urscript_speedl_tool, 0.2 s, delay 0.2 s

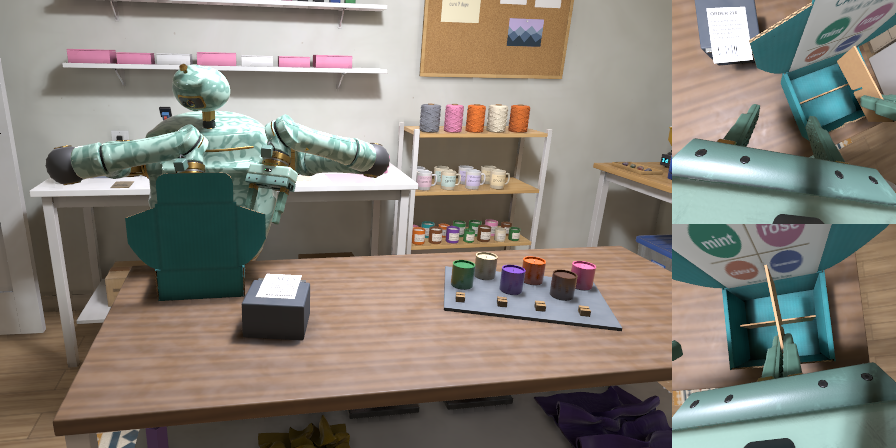R -324 399 1163, 13 88 -45, -97 1 -26, 2. L -165 366 1162, -20 86 -47, -91 1 41, 66. Base. Camera 528, 1 31 95, 100 -2 0

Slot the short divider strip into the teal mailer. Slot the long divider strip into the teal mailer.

speedl(in_tool([-0.035, -0.006, 0.071, -0.03, -0.02, 0.02]), a=5) # right
rq_move(255) # right
speedl(in_tool([-0.022, -0.051, -0.023, 0.28, -0.01, -0.59]), a=5) # left
rq_move(103) # left
set_base([0.000, 0.000, 0.00])
